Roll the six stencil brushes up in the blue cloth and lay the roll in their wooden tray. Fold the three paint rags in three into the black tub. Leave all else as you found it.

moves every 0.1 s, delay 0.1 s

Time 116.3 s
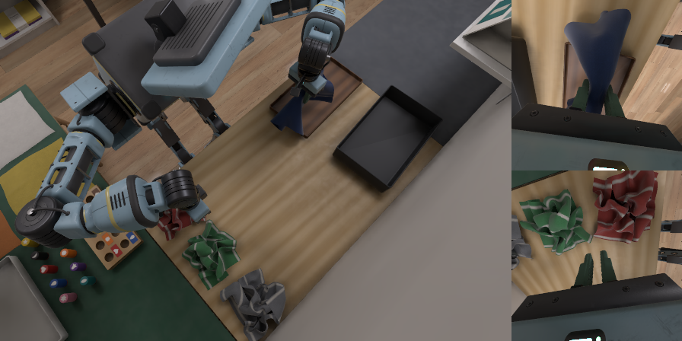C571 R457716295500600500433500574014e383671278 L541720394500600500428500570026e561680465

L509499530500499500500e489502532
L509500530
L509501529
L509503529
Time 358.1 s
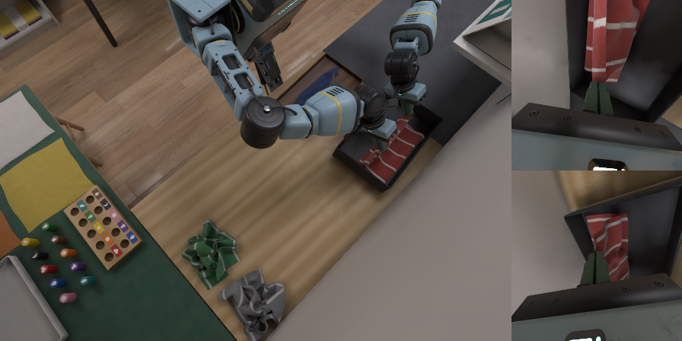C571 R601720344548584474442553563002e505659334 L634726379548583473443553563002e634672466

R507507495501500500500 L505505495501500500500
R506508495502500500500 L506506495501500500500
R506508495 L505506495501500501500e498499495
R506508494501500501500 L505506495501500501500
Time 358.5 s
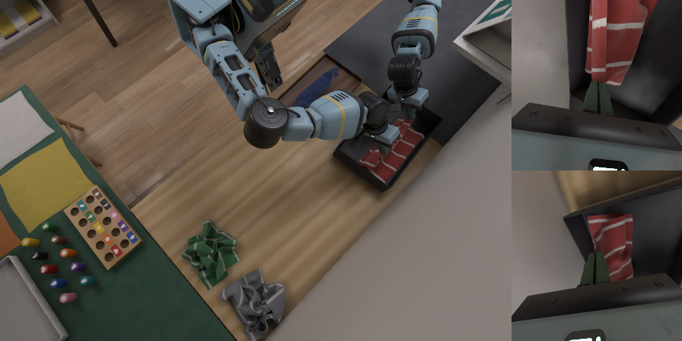C571 R604723341547585475442551564002e507661335 L636728377548584475442552563002e633673464

R506508494 L505506495501500500500
R506508495501499500500 L505507496501500500500
R505509495 L505506496501500500500
R505508495501500500500 L504506496501500501500
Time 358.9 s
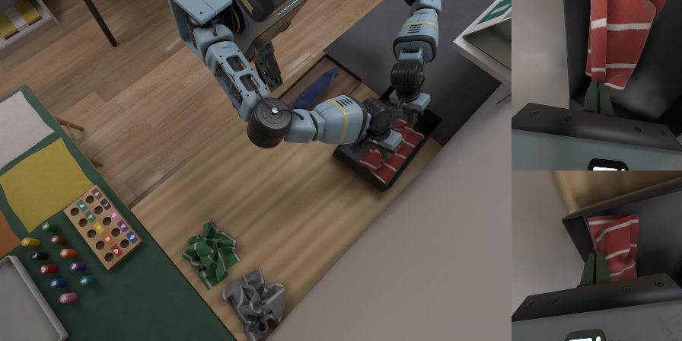C571 R607727339547585477441550564002e509664337 L639731375547585476442550564002e632673462

R506509495501500501500 L504506496501500501500
R506509495501500501500 L504506496501500500500
R505509495 L504507496501500500500
R504509496501500500500 L504507496501500500500
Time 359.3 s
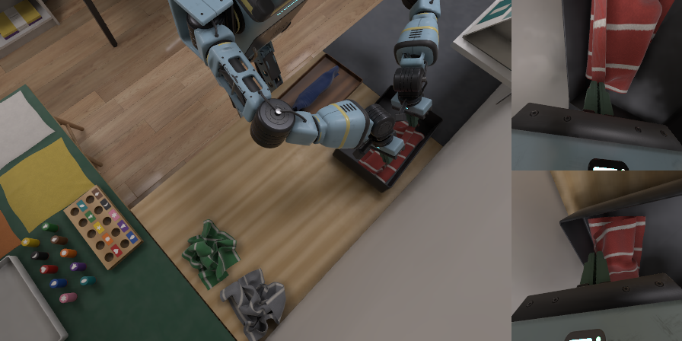C571 R610731336546586478441548565002e511666338 L641734373547586478441549564002e631675460

R504510496502500501500 L504507497501500501500
R505510496 L504507497502499501500
R505510496501499500500 L503507497
R504510496502499500500 L502507497501500500500
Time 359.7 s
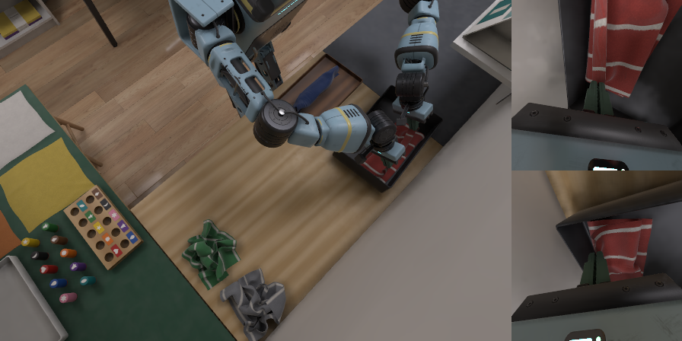C571 R612735335546587480441546566002e513669340 L643737372546586480440547565002e630676458

R503510497502500501500 L503506498501500500500
R503508498 L503505498501500501500
R502505498 L502504499501500501500
R501503499
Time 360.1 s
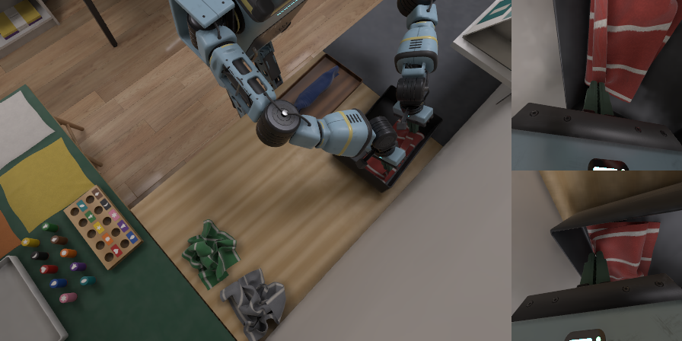C571 R614739333545587482440545566002e515672341 L644740371545587481440546566002e629677456

R500501500
hold
hold
R500501500500500500511 L501501499500500500511
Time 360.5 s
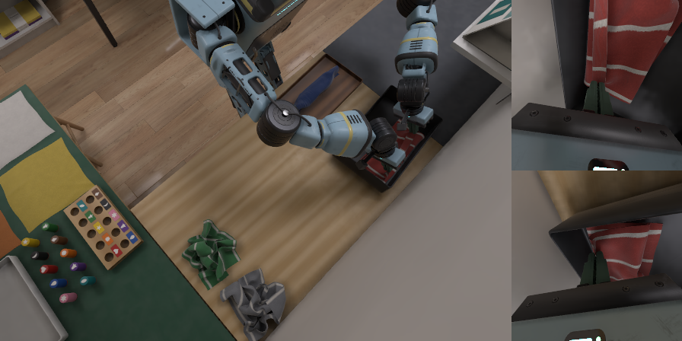C571 R614740333545587482440545566002e515673342 L644740371545587482440545566002e628678456

L502501497
R500502499 L503502497
R501503499 L503503497
L503503497
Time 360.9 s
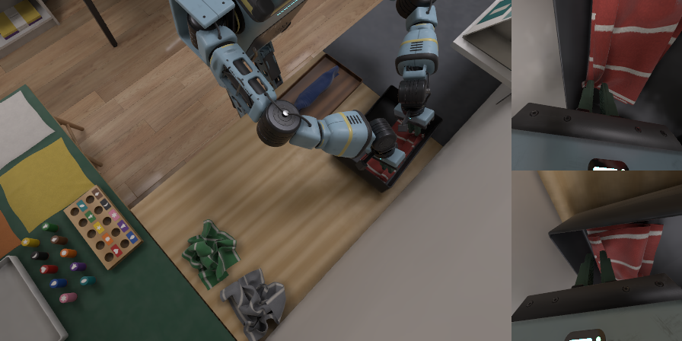C571 R614740333545587482440545566013e515673342 L645741370545587481440545566013e628678455

R501501500 L502501498
L502500499
hold
hold
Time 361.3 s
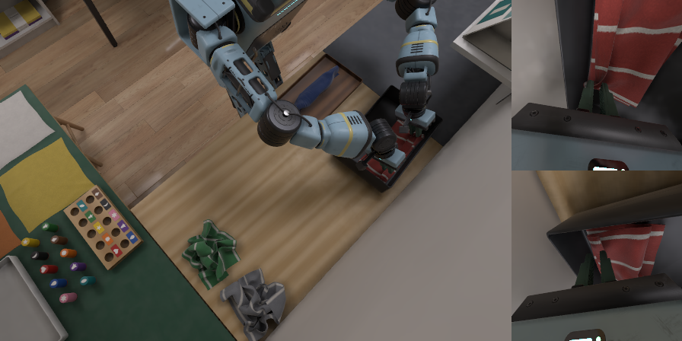C571 R614741333545587482440545566013e516673342 L646741369545587482440545566013e627678454

hold
R499494499499499500500 L498494500499499499500
R498489499498498501500 L497488500497498498500
R498488500496495502500 L496486501494496498500
R498491502494491503500 L496488502492492500500
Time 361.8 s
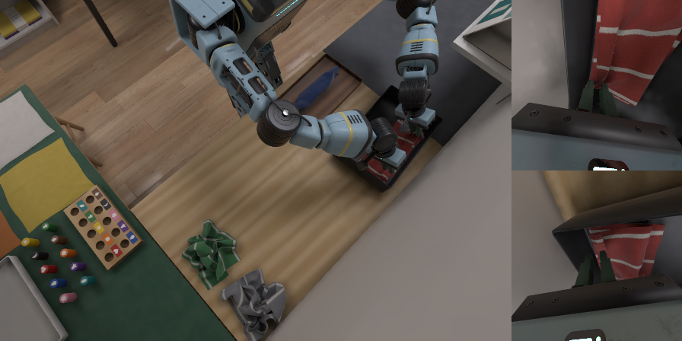C571 R614738332545587481439546565013e515672341 L645739369547586480440547564013e628677455

R497494502493488504500 L496493503492489503500
R496498503494487505500 L496498503494488505500e502500503
R498501502496492504500 L497500502496492504500
R500500501
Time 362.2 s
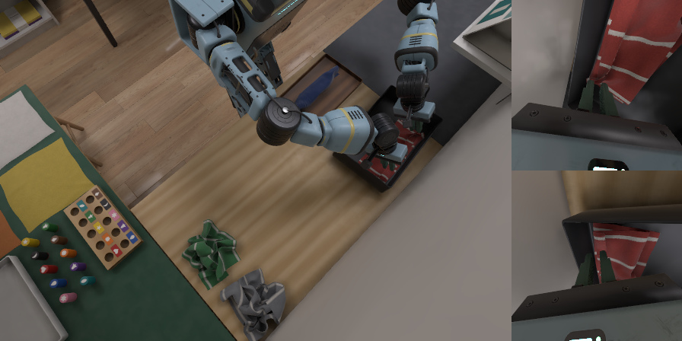C571 R612736333543588480426547549013e515669341 L643736370547585478430552549013e629677457

L500500500500499500500
hold
hold
R498500502497494502540 L499500501497494503540
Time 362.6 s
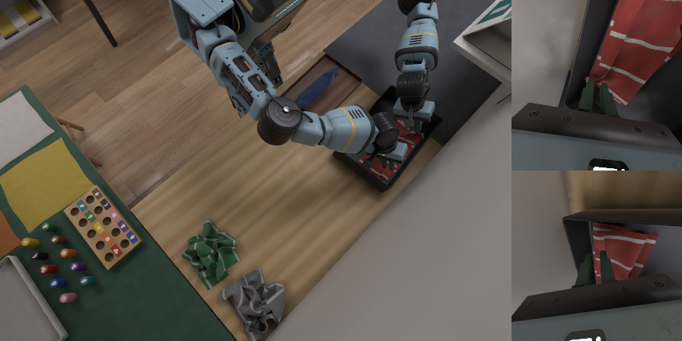C571 R612736334542588480425546547013e515669341 L643735370547586478428551546013e629677457

R496500504494487505540 L497500502494488506540
R495499505493485506539 L496500503493486506540
R494500506493485506500 L496500503493486506532
R494500505493486506500 L497500503493486507500
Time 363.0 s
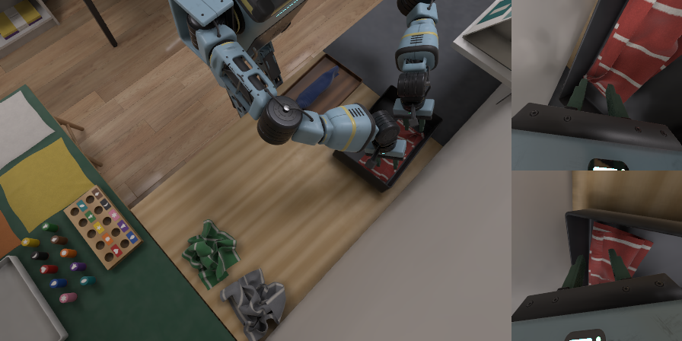C571 R611736335540589480416545531050e515668341 L642735371544587478419549531042e630679458

R495500504493486506500 L497500502492486507500
R496500505493485506500 L498501502492486506500
R497500504494485506500 L498500502493485506500
R498500503494486506500e503493502 L497500501494485507500e500502502
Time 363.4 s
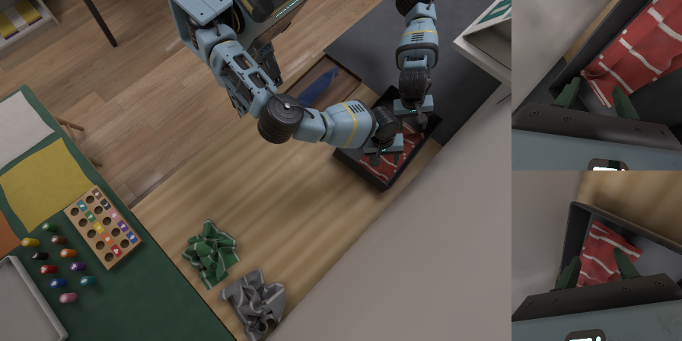C571 R608736337536591478408539507060e516666341 L640736372540588477410543507060e630682461

R498501502494486505500 L497501500494486507500
R498501503494485505500 L498501500494486506500
R498501503495485506500 L498501500495485506500
R499501503495485506500 L497501500495485506500
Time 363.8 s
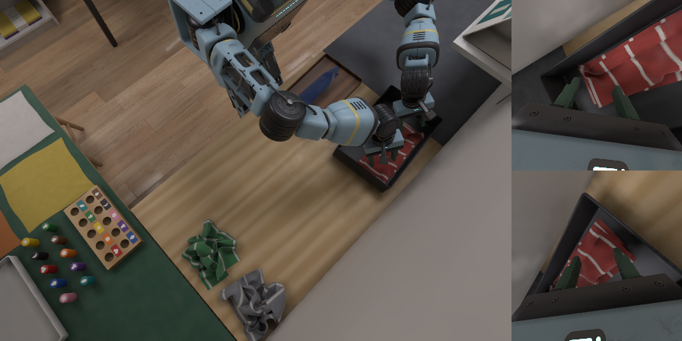C571 R608736338534591478406530483060e517663342 L639736372537590477407533483060e630683461

R499502502495485506500 L496502499495485507500
R499503502495485506500 L496503499495485507500
R500503502495485505500 L497503499495485506500
R500504503495485505500 L497504499495485506500
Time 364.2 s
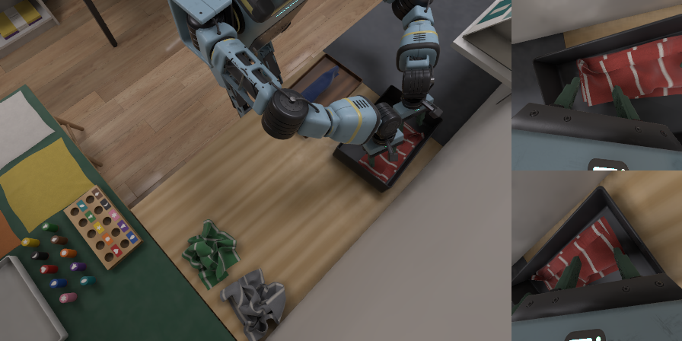C571 R607737339530593478411519459060e518663343 L638737372533592477411521459060e629686461

R500504503495485506500 L497504498495485507500
R500505502495485506500 L497505499495485507500e498503499
R500506502496485506500 L497506499496485506500
R500509502496486505500 L498508498496486506500
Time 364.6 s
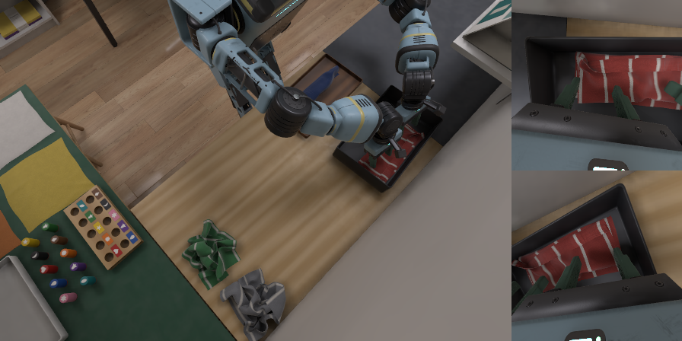C571 R607738340528593478420510441060e520663345 L636738371529593477420510441060e628689461

R500512502496488504500 L497511498496489505500
R501512501498493502500 L498512499497494503500
R501510501 L499511499499498501500
R500507500 L500506500
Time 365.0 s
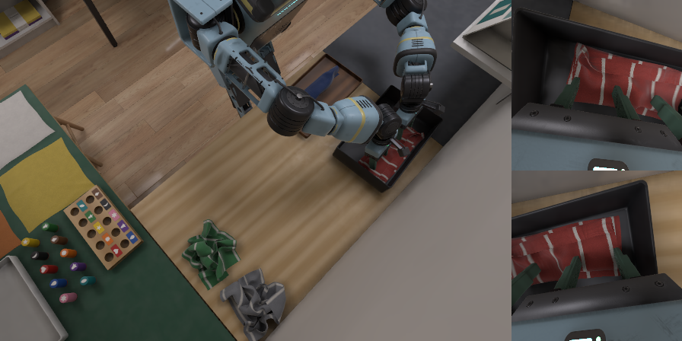C571 R607743341525594477433500426060e522666346 L635743370526594476433500426060e626692461

hold
R500500500
hold
L500501500
R500502500 L499504499
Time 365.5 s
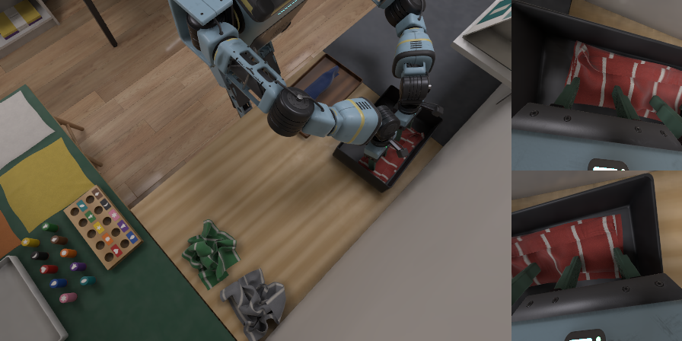C571 R607745341526594478433501426060e522667347 L635745370526594477433500426060e626693460

R500505500 L498507498
R500507500 L497508498
R500507500 L498507498
L499504499
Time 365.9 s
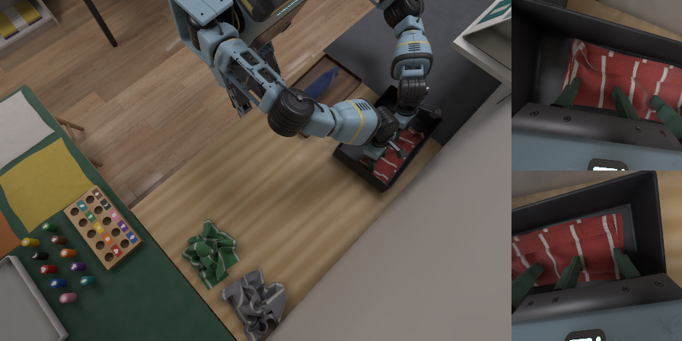C571 R607747341526594478433501426060e523668347 L635747370526594477433500426060e625694460

hold
hold
hold
R499503501 L498504501
R498503503500500500500 L496504503
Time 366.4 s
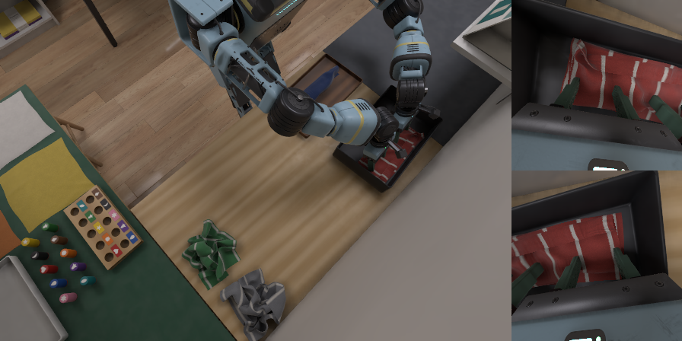C571 R607747341526594477433500426060e523668347 L635747370526594477433501426060e625694459

R496503504 L494504505
R495503505 L493504506
R495503505 L493504507
R495503505 L494504507
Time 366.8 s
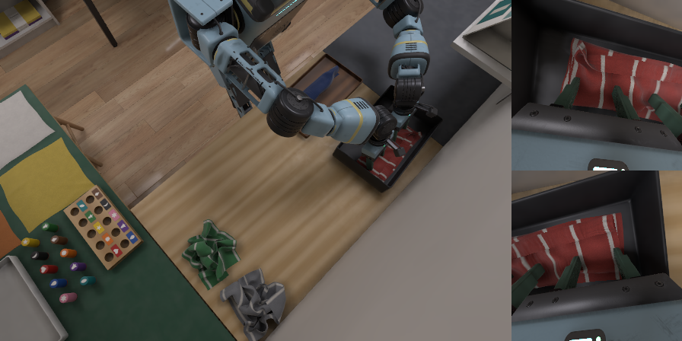C571 R606747342526594477433500426060e522667346 L633747371526594476433500426060e625695461

R494503505 L494504507
R494503505 L493504507
R494503505 L493504507
R495502505 L493504507
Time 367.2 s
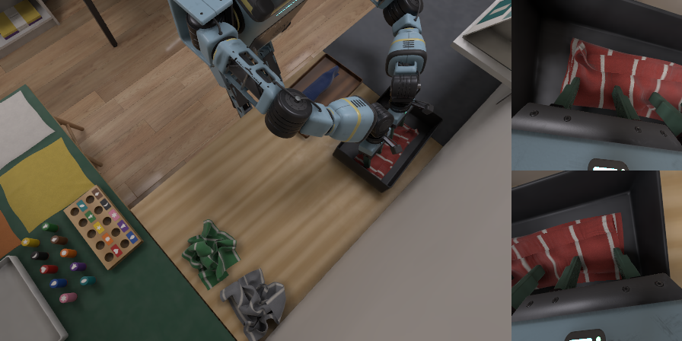C571 R604747345526594477433500426060e521667345 L630747374526594476433500426060e626696463

R495502505 L493504507
R495502505 L494504507
R495502504 L495504506e503500504
L496504504
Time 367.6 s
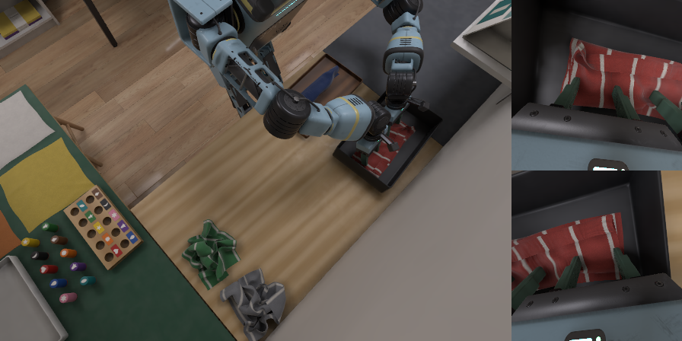C571 R602747347525594477433500426060e520666344 L627747377527593476433500426060e627696465

R498502501 L497504503
hold
hold
R500502500
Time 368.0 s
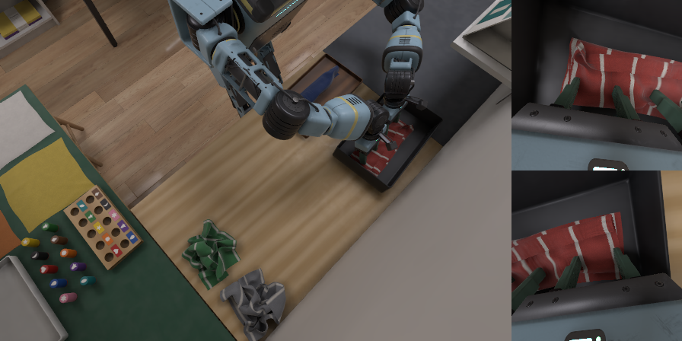C571 R601747347525594477433500426060e519666344 L626747377526594476433500426060e627696466

hold
R500501499502500503500
R501500499505500505500
R502499498507500507500
R503499497508500509500
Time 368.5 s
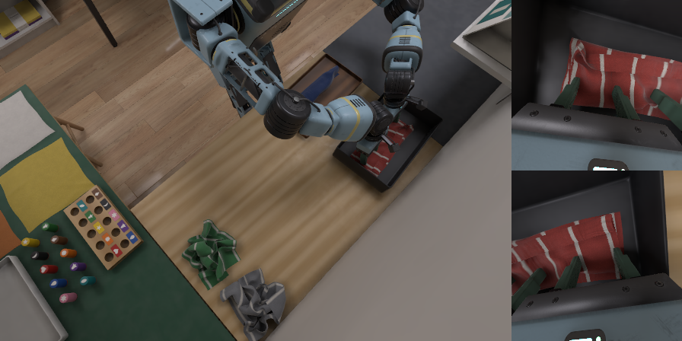C571 R601747347521596481433500426060e520666344 L626747378526594477433500426060e627696466

R504500497509500510500
R504501497509500511500
R504502496508500510500
R505502496507500509500
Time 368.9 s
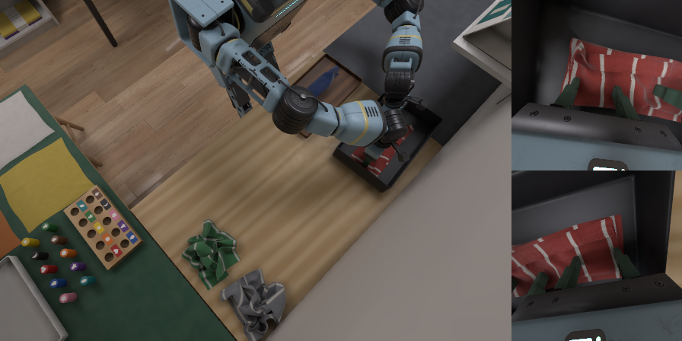C571 R603747346508599493433500426060e526670350 L626747378526594477433501426060e627696466

R505502495505500505500
R507501494
R507501492
R507501494
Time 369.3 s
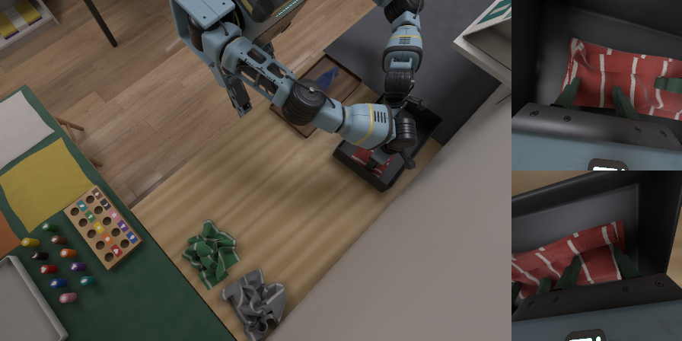C571 R606747343500600501433501425060e532674358 L626747378526594477433501426060e627696466

R507501493500501501500
R507501494
R505502497e517508533
R501502497e514507530
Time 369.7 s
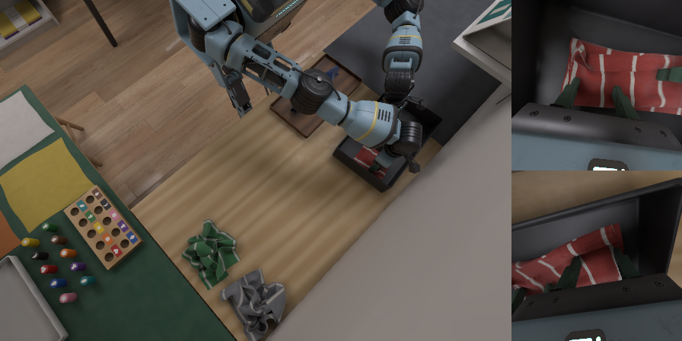C571 R609747341500600501433500426060e539677368 L626747378526594477433500426060e627696466

Re508505519
hold
hold
hold
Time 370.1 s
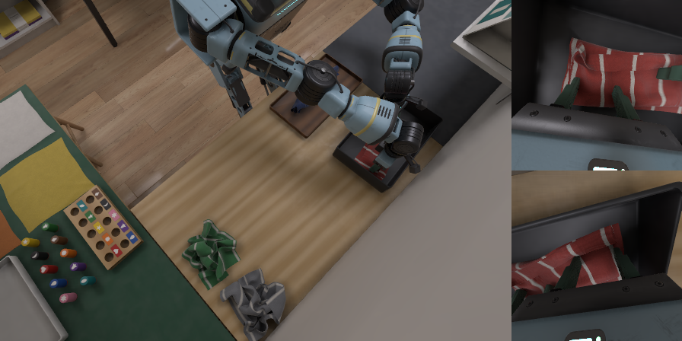C571 R609747340500600500433500426060e542679377 L626747378526594477433500426060e627696466

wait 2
R502501498499500499500e491496479
R502501499498500498500e481491459
R499501500497500497500e478488457
R497501502497500496500
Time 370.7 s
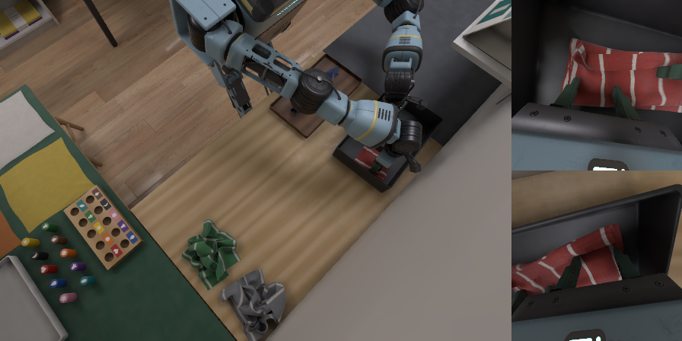C571 R610747340501600498433499426060e539677368 L626747378526594476433500426060e627696466

R496501504497500495500
R496501504497500496500
R496501504498500497500
R496500505498500497500
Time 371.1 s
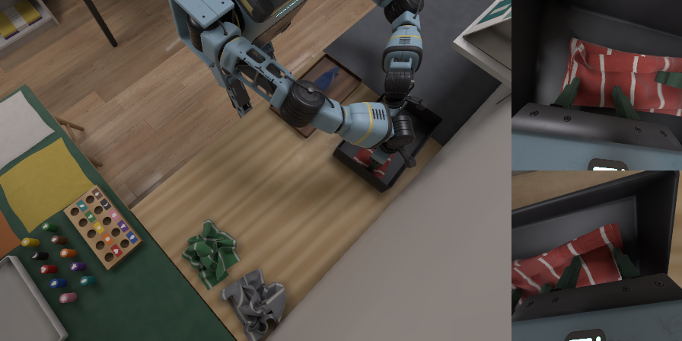C571 R607747342507599493433499426060e531673356 L626747378526594477433501426060e627696466

R496501504
R497501503499500498500
hold
hold
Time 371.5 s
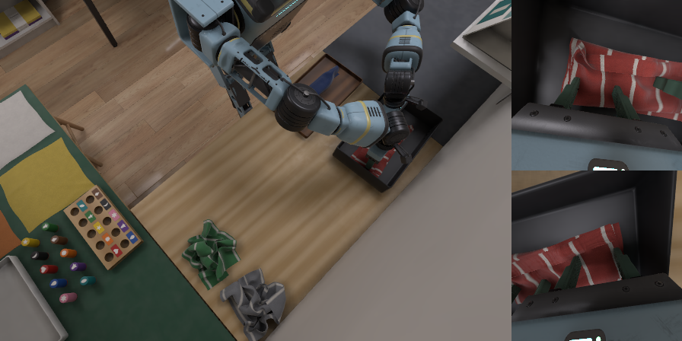C571 R606747344510599490433500426060e528670352 L626747378526594477433500426060e627696466

hold
R499496499501503499500 L500498501502502500500
R498492499501506498500 L501493501504506500500
R497489498501510497500 L502489501505510499500
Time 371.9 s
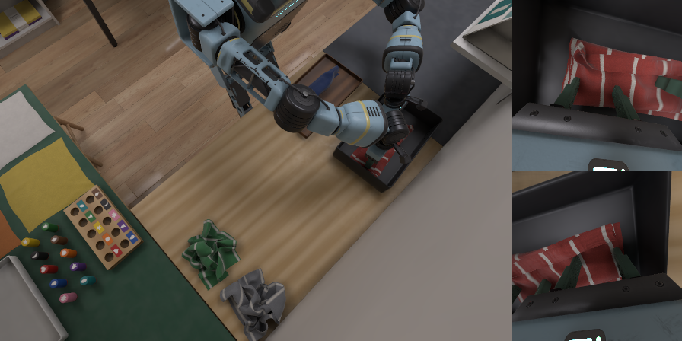C571 R605746343511599491430501428060e527670351 L626747378526594478431502428060e627696466

R496490498502512497500 L502488502507512498500
R498494498502509498500 L501492501505508498500
hold
hold
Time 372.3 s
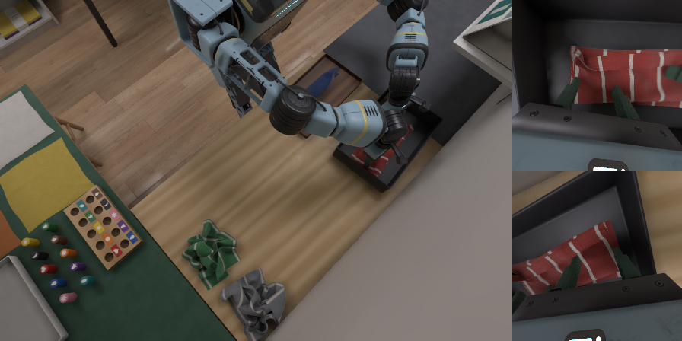C571 R604743343513599491422505438060e524667348 L627743378526595482422509438060e628692464

R500500501
hold
hold
hold
R499500499501507499460 L501501500503507499460
